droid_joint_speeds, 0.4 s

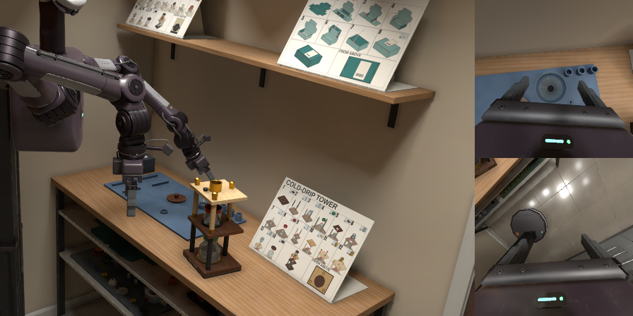R joints 31 129 -30 140 -68 25 125, 269 -394 416, 0 0 -100, 0 -100 0, 110. L joints 82 52 -123 74 -25 -19 131, 625 416 159, 54 18 -82, 32 -95 0, 100. Torso joints 918. Base. Camera 198 -1662 997, 24 91 -33, 97 -22 10

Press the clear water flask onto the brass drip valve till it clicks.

[0.01, 0.00, 0.00, 0.00, 0.00, 0.00, 0.00, 0.00, -0.11, -0.05, 0.01, -0.12, 0.11, 0.00, 0.01, 0.09, 0.000, 0.000, 0.000, 0.000]
